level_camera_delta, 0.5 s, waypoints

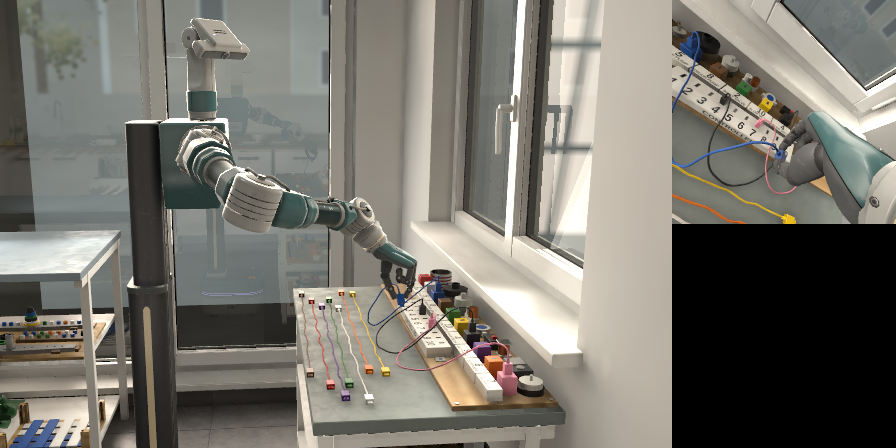R 155 491 1577, 5 100 1, 99 -5 11, 5, tips 14 33 123, 16 61 125, 7 45 63, -10 43 56, -22 42 51. Base. Camera 1434, 0 20 98, 100 -1 0

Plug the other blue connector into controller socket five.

R528501580540503505495t501506499i501494498m500500500r500500500l501500500 B500499500
